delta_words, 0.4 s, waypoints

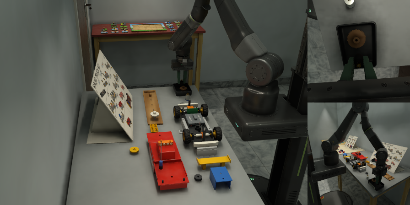R 152 723 1614, 0 100 0, -99 0 -13, 20. Base. Camera 776, 0 47 88, 100 0 0

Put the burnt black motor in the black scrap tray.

R down 20 ccw 1 open 17 B500499500
